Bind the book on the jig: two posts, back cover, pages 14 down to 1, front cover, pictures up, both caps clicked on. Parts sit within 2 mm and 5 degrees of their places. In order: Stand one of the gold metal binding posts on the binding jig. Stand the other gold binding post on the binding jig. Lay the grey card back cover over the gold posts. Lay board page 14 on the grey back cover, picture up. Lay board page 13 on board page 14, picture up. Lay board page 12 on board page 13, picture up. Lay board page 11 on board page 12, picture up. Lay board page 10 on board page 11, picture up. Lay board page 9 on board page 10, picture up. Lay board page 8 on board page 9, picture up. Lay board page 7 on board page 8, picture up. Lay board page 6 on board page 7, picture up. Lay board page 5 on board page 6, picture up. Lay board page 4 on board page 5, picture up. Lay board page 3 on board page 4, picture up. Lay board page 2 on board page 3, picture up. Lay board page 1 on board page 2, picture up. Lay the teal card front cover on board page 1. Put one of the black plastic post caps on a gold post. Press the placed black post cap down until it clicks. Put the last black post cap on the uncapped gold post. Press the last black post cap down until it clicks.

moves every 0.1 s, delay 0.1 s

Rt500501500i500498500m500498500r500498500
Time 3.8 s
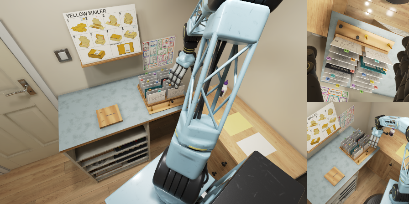C549 R543651433501600500422500437152t500408676i530590678m500590678r470590678e538515338

Rt500497497i500496500m500496500r500496500
Rt500511504i500478506m500478506r500478506
Rt500537510i500475506m500475506r500475506
Rt500538510i500475505m500475505r500475505
Rt500530506i500475503m500475503r500475503
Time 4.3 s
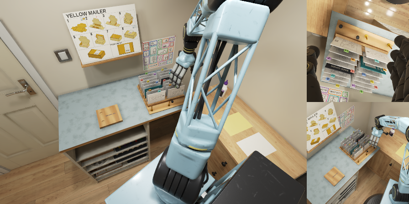C549 R543651433501600500422500437141t500412677i530577682m500577682r470577682e538515338

Rt500519502i500475501m500475501r500475501
Rt500513499i500475499m500475499r500475499
Rt500512499i500478498m500481498r500476498
Rt500513497i500483497m500486497r500476496
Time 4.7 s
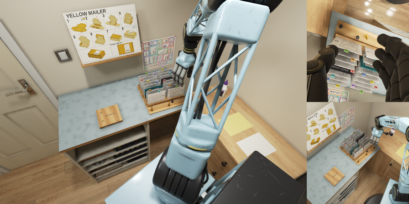C549 R543651433501600500422500437068t500450686i530541685m500541685r470541685e538515338

Rt500515495i500488496m500490496r500476494
Rt500514495i500492496m500492496r500477493
Rt500514493i500493496m500493496r500478491
Rt500511495r500479490
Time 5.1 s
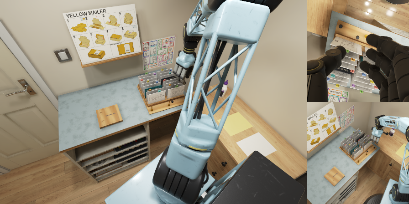C549 R543651433501600500422500437036t500466681i530523681m500525681r470512679e538515338

Rt500507496r500480488
R499503500501501501500r500484489
R497509501503503502500m500499500r500489490
R491520502505506504500r500493492
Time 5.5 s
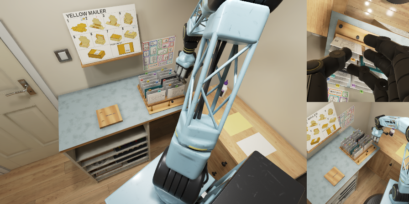C549 R543651433501600500422500437022t500476676i530519678m500521678r470489667e538515338

R484531503507508506500r500495492
R478541504509510508500r500496493
R477547502510510508500r500497493
R477551500509510508500r500497493
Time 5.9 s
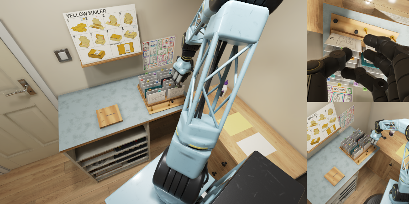C549 R539661434495600507417500444020t500477676i530519678m500521678r470479656e540517342

R479552499508509508500r500497493
R481553499508508508500r500498493
R485553498507507507500r500498493
R489550498505506506500r500499493
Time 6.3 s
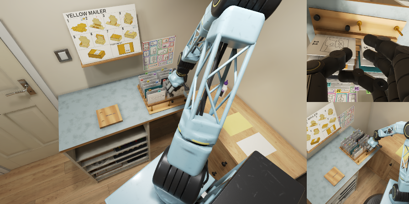C549 R530681435486597520411496455020t500477676i530519678m500521678r470476647e547524351

R493543499504505505500r500499493
R497530500503503503500r500499493
R499518499r500499493
Rr500500493
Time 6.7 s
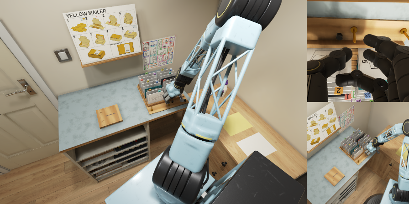C549 R525701435480594528408492463020t500477676i530519678m500521678r470474637e555535361

R499503499r500500493
Rr500500493
Rr500501493
Rr500501493
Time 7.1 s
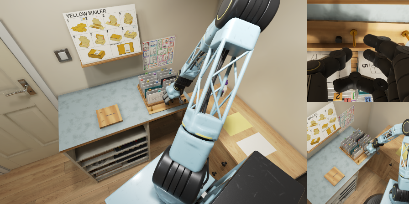C549 R525703435480594529408492462020t500477676i530519678m500521678r470474627e556537363

R502502501r500501494
R504507502r500501496
R504512502
R502515501
